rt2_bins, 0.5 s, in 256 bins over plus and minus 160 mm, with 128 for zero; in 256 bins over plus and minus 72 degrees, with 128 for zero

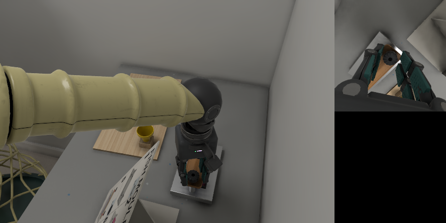R 847 -294 105, 0 -1 -100, -100 -8 0, 38. Camera 772 -684 711, 3 70 -71, 100 -7 -2

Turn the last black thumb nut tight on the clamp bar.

0 129 128 126 127 128 225 164
